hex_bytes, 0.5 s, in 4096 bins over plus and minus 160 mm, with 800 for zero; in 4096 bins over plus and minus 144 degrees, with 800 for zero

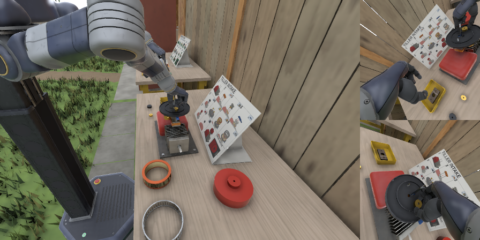R -15 386 674, -1 100 -1, 64 1 77, 8, tips 14 30 123, 16 64 125, 6 44 72, -10 40 63, -21 39 57. L -126 283 994, 0 100 0, -98 0 22, 22, tips 15 -21 124, 16 -72 125, 6 -43 74, -10 -40 66, -21 -40 59. Base. Camera 606, 1 56 83, 100 -1 0

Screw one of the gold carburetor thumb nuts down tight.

7FE8058007FF805AE8FFF8128637E48117A07D98028037BD8027FE7CE7FF8057DB800800800800800800C66800800800800800800800800800800800800800800800800800800
